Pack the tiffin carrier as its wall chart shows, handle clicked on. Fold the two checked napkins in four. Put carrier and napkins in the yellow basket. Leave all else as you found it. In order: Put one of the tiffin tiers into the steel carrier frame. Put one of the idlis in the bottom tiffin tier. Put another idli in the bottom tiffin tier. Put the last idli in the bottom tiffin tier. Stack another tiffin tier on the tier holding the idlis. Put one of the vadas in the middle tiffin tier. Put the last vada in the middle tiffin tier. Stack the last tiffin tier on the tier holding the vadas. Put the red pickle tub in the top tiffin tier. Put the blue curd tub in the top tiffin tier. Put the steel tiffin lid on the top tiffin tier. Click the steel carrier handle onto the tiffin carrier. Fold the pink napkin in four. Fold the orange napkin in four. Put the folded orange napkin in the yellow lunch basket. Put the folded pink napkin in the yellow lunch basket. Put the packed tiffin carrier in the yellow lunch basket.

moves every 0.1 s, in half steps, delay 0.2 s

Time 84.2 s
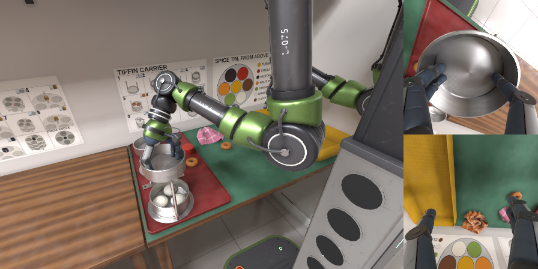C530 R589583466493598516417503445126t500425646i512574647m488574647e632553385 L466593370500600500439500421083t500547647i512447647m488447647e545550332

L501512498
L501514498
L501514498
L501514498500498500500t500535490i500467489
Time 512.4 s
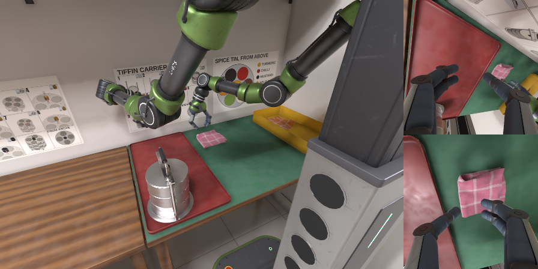C530 R495618478513599506591485540038t500472646i512527646m488527647e571555426 L431599462534593516566465567045t500532646i512470647m488470647e467553385

R506562478497500510500
R504552482498500508500
R504536486499500506500
R503520490
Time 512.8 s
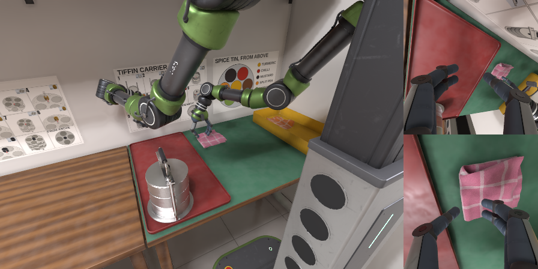C530 R496628474508600503591491540039t500471645i512528646m488527647e573558424 L432598461534593516566465567045t500532646i512470647m488470647e467553384

hold
R502502497
hold
hold
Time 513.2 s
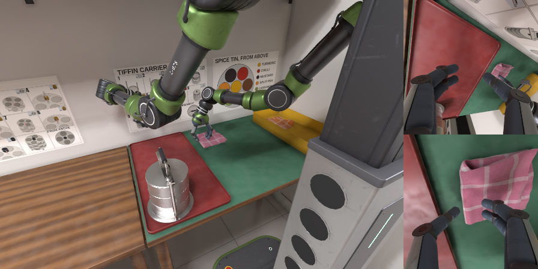C530 R496632472506600503591493540039t500471645i512528646m488527647e575559423 L431598461534593516566465567045t500532646i512470647m488470647e467553384

hold
R503500499
R503504499
R503508499
R503510499
R503510499
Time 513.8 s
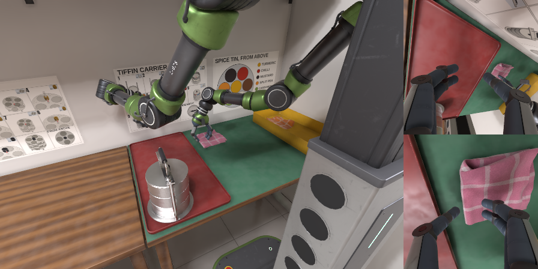C530 R496633472506600503591493540039t500471645i512528646m488527647e574559423 L431598461534593516566465567045t500532646i512470647m488470647e467553384

R503510499
R504510498
R504510498
R501510498
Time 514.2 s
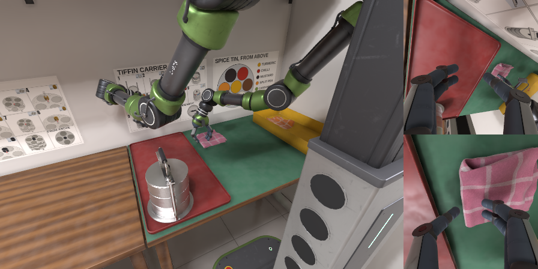C530 R496634472506600503591493540039t500471645i512528646m488527647e574558424 L431598461534593516566465567045t500532646i512470647m488470647e467553384

R501510498
R501508498
hold
R503502499
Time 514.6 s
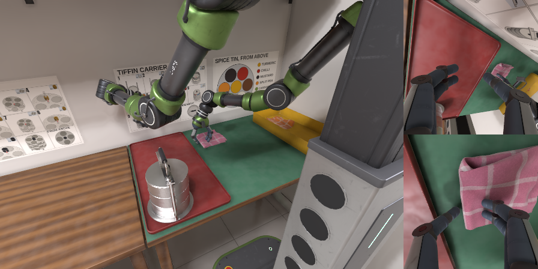C530 R496636472506600503591493540039t500471645i512528646m488527647e574558424 L431598461534593516566465567045t500532646i512470647m488470647e467553384

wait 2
R505502499499500506500t500499501
R507502497495500511500t500498501
R507500497495500511500
hold
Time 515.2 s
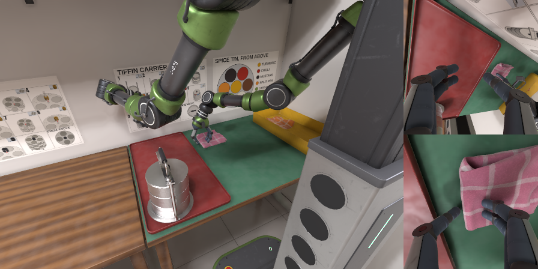C530 R496637472505600503591494540038t500472645i512528646m488527647e574558424 L431598461534593516566465567045t500532646i512470647m488470647e467553385

R504500498
Rt500500499
Rm500501500
hold
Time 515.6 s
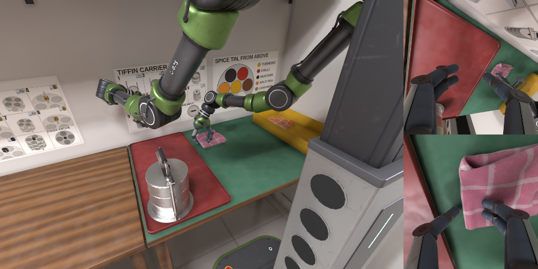C530 R496637472501600501591499540040t500470646i512528646m488528647e576559424 L432598461534593516566465567045t500532646i512470647m488470647e467553385

R505500499t500505500i500495500m500495500
R507500500t500504500
R509500501t500504500
R511500502t500504500i500495500m500495500
R511500502t500504500i500495500m500495500
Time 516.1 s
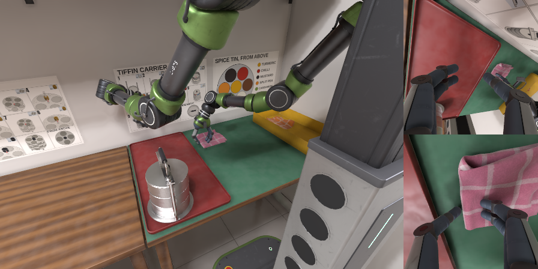C530 R497637472501600501592499540034t500474645i512525646m488525646e576559424 L432598461534593516566465567045t500532646i512470647m488470647e467553385

R511500502t500504500
R509500501t500504499i500497499m500497499
Rt500512496i500491497m500491497
Rt500519492i500485495m500485495
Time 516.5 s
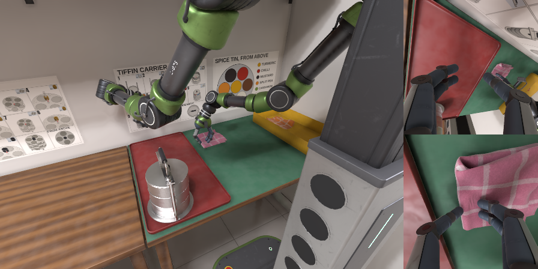C530 R498637473501600501592499540025t500478645i512520646m488520646e577559424 L431598461534593516566465567045t500532646i512470647m488470647e467553384

R504500500t500518492i500486495m500485495
Rt500509497i500492498m500492498
Rt500499502i500499501m500499501
Rt500495505i500502503m500503503
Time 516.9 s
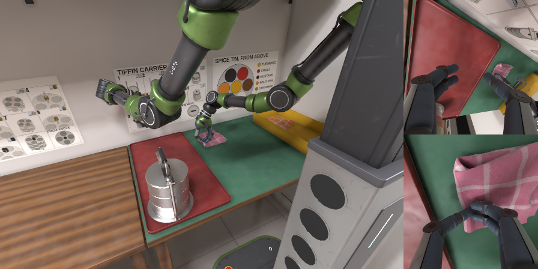C530 R498637473501600501591499540000t500496638i512507642m488507642e577560423 L431598461534593516566465567045t500532646i512470647m488470647e467553384

Rt500494504i500503502
Rt500495503i500503502m500503502
Rt500496502
Rt500497502m500502501
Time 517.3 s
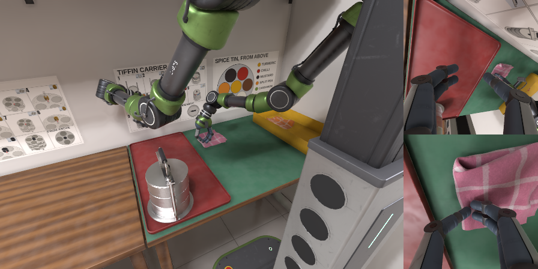C530 R498637473500600501592499540000t500492642i512508644m488509644e577560424 L431598461534593516566465567045t500532646i512470647m488470647e467553384

Rt500497502i500502501m500502501
hold
Rt500497501
R504500498t500497501
R503498499m500502501
R503488499t500494501i500505501m500505501
R503474502t500487502i500512501m500512501
R500462507500504500500t500484501i500516501m500515501
R499456513501510498500m500513500
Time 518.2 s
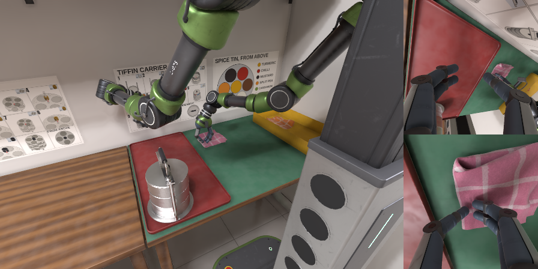C530 R498637473501600501592499540007t500487644i512512646m488512646e577560423 L431598461534593516566465567045t500532646i512470647m488470647e467553385

R497462517499520497500t500493500m500508500
R497472517499530495500
R497482517499538495500
R497488517499540495500
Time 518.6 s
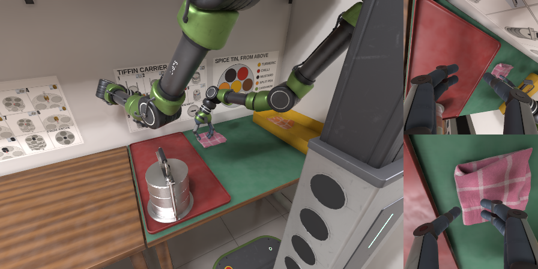C530 R498631475501600501593499536037t500472645i512527647m488527647e577560423 L431598461534593516566465567045t500532646i512470647m488470647e467553384

R499490518500542493500
R497490520500542493500
R496490521501542494500
R496490521501542494500
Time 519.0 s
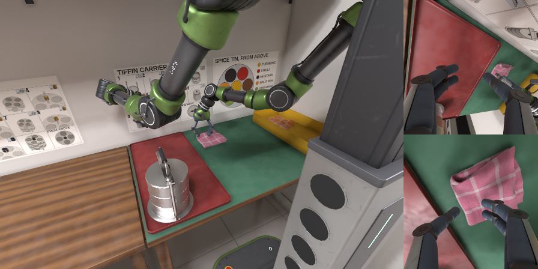C530 R497628478505600499599495515039t500471645i512528647m488528647e576559424 L431598461534593516566465567045t500532646i512470647m488470647e467553384

R496490521501540494500
R496490521499540495500
R496490521499542495500
R498490522499542495500
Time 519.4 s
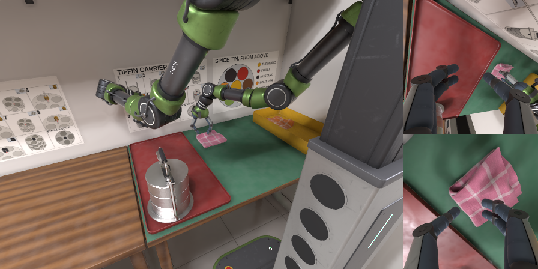C530 R497627481509600497599491491039t500471645i512528647m488528647e574558425 L431598461534593516566465567045t500532646i512470647m488470647e467553384

R498490522500542493500
R498490522500542493500
R496490521500542493500
R497490520501540494500
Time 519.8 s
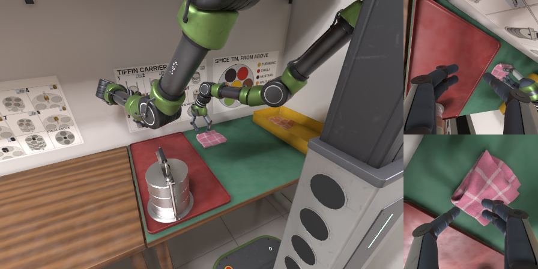C530 R496626485511599494594487467039t500471645i512528647m488528647e572556427 L431598461534593516566465567045t500532646i512470647m488470647e467553384

R500492516500528496500
R503494511499516497500
hold
hold
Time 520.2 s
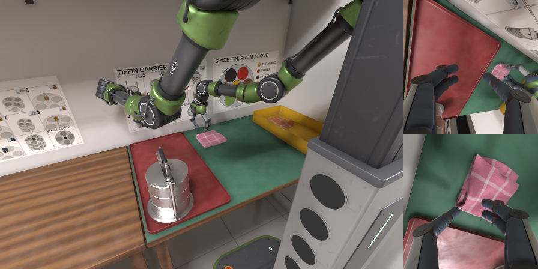C530 R495625488513599491584484448039t500471645i512528647m488528647e568552429 L431598461534593516566465567045t500532646i512470647m488470647e467553384

hold
hold
R498512499501494498500t500496500i500504500m500504500
R495524501500486496500
R491534504499480495500m500503500
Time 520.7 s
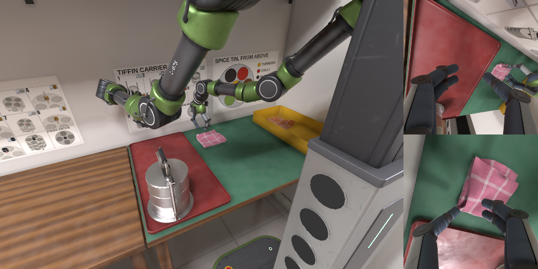C530 R495624489514599490582483445039t500471645i512528647m488528647e568552430 L431598461534593516566465567045t500532646i512470647m488470647e467553384

R490534505497478493500
R493524503
hold
hold
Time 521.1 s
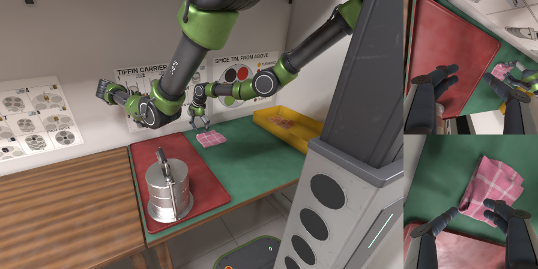C530 R494629490517598491586480453046t500468645i512531647m488531647e563547433 L431598461534593516566465567045t500532646i512470647m488470647e467553384

hold
hold
hold
R503500499
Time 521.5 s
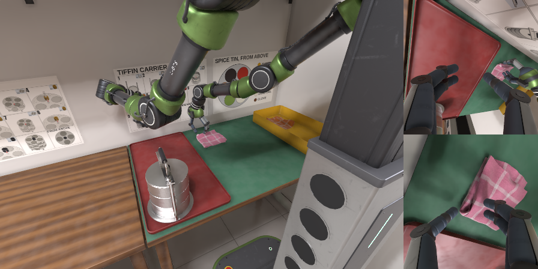C530 R493631490519598491587479456046t500468645i512531647m488531647e561544435 L431598461534593516566465567045t500532646i512470647m488470647e467553384

R503504499
R503506499
R504508498
R504510498
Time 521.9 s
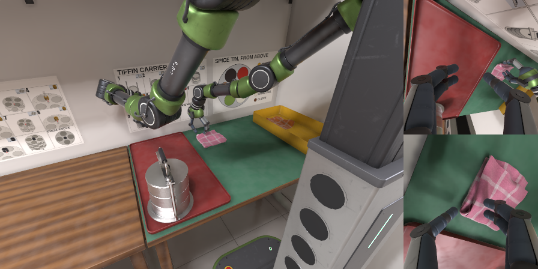C530 R493632490519598491587479456046t500468645i512531647m488531647e561544435 L431598461534593516566465567045t500532646i512470647m488470647e467553384

R504510498
R504510498
R503510499
R504510498
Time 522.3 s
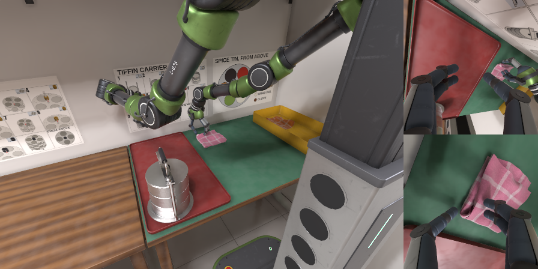C530 R493634490519598491587479456046t500468645i512531647m488531647e560542436 L431598461534593516566465567045t500532646i512470647m488470647e467553384

R504510498
hold
R504502498
R505496496
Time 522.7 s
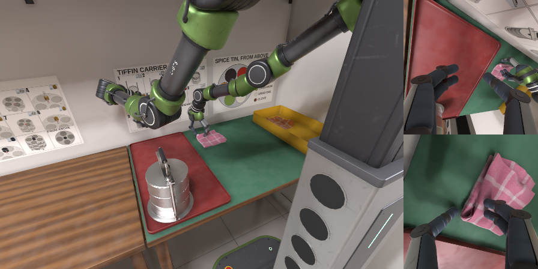C530 R493636491519598491587479456046t500468645i512531647m488531647e558540437 L431598461534593516566465567045t500532646i512470647m488470647e467553384

hold
Rt500498501
hold
hold
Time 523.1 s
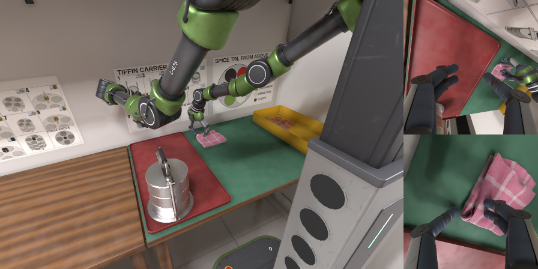C530 R493636491519598491587479456046t500468645i512531647m488531647e558540437 L431598461534593516566465567045t500532646i512470647m488470647e467553384

hold
R508498495500498500500t500498500
R510498495
R514498492
R515498490
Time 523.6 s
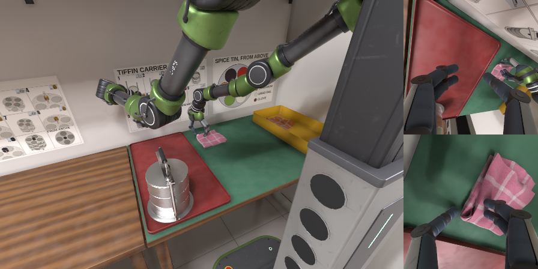C530 R493635490519598491588479456047t500467646i512531647m488531647e558540437 L431598461534593516566465567045t500532646i512470647m488470647e467553384

R517498492
R517498492t500501500
R517500492
R514500492
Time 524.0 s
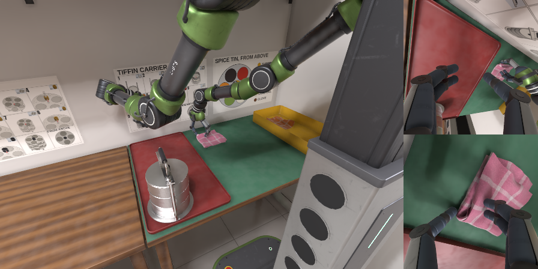C530 R495635489519598491588479457048t500466646i512531647m488531647e561544435 L431598461534593516566465567045t500532646i512470647m488470647e467553384

Rt500502500
hold
hold
hold
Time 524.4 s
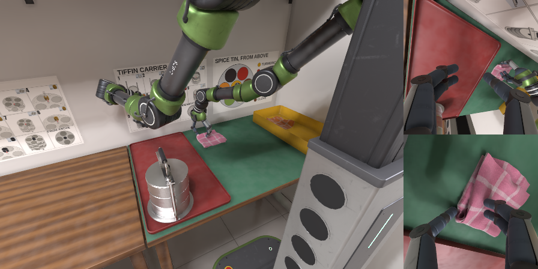C530 R496635489518598491588480457048t500466646i512531647m488531647e564547433 L431598461534593516566465567045t500532646i512470647m488470647e467553384

R507500497t500509500i500491500m500492500
R508502495t500513500i500487500m500488500
R508502495501500503500t500513500i500487500m500488500
R508500495t500506500i500496500m500495500
R507500497t500509497i500493498m500493498
R507500497t500517493i500486495m500487496
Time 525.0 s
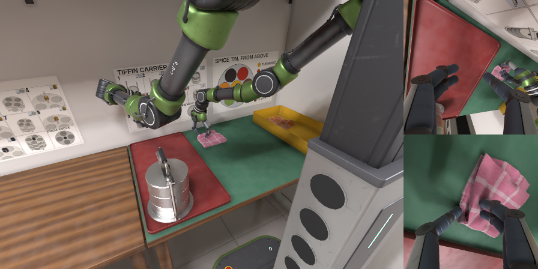C530 R497636488518598491588480457027t500477646i512521647m488522647e565548432 L431598461534593516566465567045t500532646i512470647m488470647e467553384

R507500497502500501500t500521490i500482493m500483494
R508500495t500516493i500486495
R508500495501500503500t500510496i500491497m500491497
R508498495t500509497
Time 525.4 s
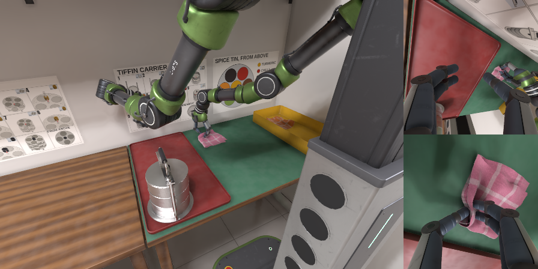C530 R497636488517598492588481457000t500493640i512509643m488510644e566550432 L432598461534593516566465567045t500532646i512470647m488470647e467553384

R507500497501500503500t500508497
R508500495t500506498i500493498m500494498
Rt500503499i500496499m500497499
Rt500500501i500498500m500499500
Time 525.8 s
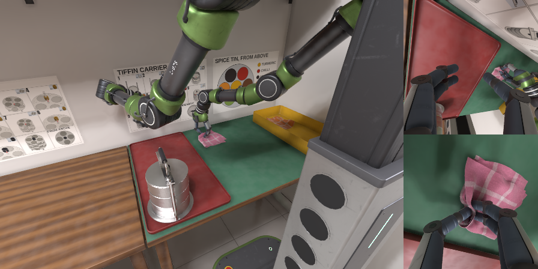C530 R498636488516598492588482457000t500493641i512509644m488509644e567551430 L431598461534593516566465567045t500532646i512470647m488470647e467553384

Rt500498502i500499501m500501501
Rt500497502i500500501m500502501
Rt500497502i500501501m500502501
Rm500502501
R503498499t500498501
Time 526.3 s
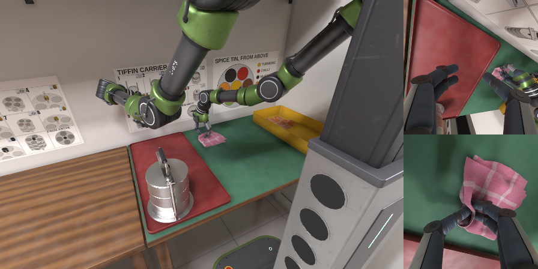C530 R499637487516598492588482457002t500490643i512509645m488510645e568552430 L431598461534593516566465567045t500532646i512470647m488470647e467553384

Rt500498501i500501500
Rt500503499i500497499m500498499
Rt500510496i500492497m500492497
Rt500517491i500487494m500487494
Ri500487494m500488495
Rt500515492m500488495
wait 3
R503494499
R503488499
R501482498
R501478498
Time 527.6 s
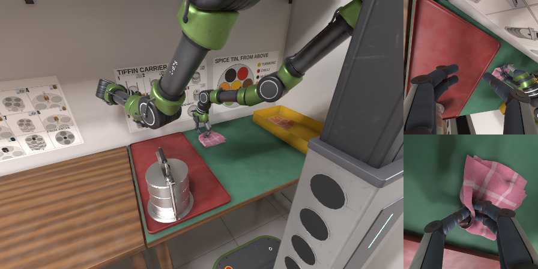C530 R499637487516598492588482457000t500492643i512508645m488509644e568552430 L431598461534593516566465567045t500532646i512470647m488470647e467553384

R500476500
R501474498
R500474500
R501476498
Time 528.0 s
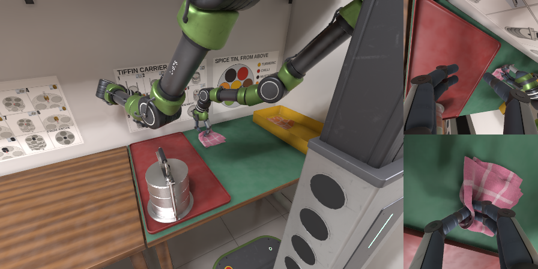C530 R498634487516598492588482457000t500492643i512508645m488509645e569553429 L431598461534593516566465567045t500532646i512470647m488470647e467553384

R502478501
R503484499
hold
hold
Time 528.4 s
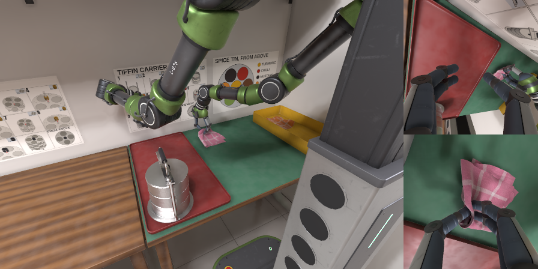C530 R498630487516598492588482457000t500492643i512508645m488509645e569553429 L431598461534593516566465567045t500532646i512470647m488470647e467553384

hold
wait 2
R507486497500498500500
R510476495500496500500
R518462490500494500500
